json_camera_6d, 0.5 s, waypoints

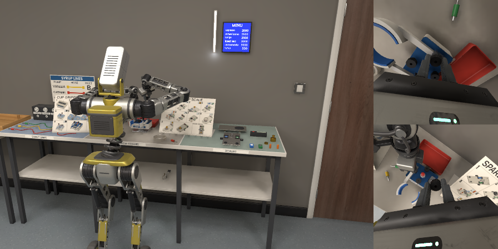R -300 -203 2205, -11 52 85, 80 -46 39, 25. L -415 -67 2332, -1 96 29, -26 -28 92, 26. Base. Camera 1591, 1 -96 -29
{"right": {"position": [-0.300, -0.203, 2.205], "rotation": [-0.592, -0.718, 0.366, 0.799, -0.461, 0.386], "gripper": 0.025}, "left": {"position": [-0.415, -0.067, 2.332], "rotation": [-0.964, 0.064, -0.257, -0.265, -0.283, 0.922], "gripper": 0.026}, "base": [0.000, 0.000, 0.000]}

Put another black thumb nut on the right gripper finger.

{"right": {"position": [-0.300, -0.203, 2.205], "rotation": [-0.592, -0.718, 0.366, 0.799, -0.461, 0.386], "gripper": 0.000}, "left": {"position": [-0.415, -0.067, 2.332], "rotation": [-0.807, -0.182, 0.561, 0.590, -0.227, 0.775], "gripper": 0.000}, "base": [0.000, 0.000, 0.000]}
